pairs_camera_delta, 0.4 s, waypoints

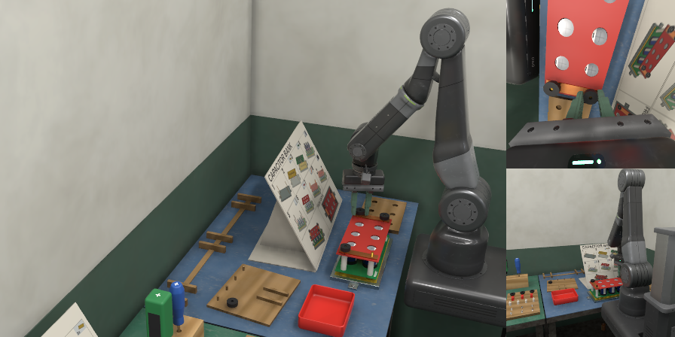R 306 120 1814, -1 90 43, -100 -2 2, 26. Base. Camera 1766, 2 -90 -43

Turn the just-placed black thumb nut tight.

position x=-1 y=+0 z=-1 rotation rx=-0.7 ry=+44.4 rz=+21.4 grip=-25 | base forward=+0 left=+0 turn_left=+0.0
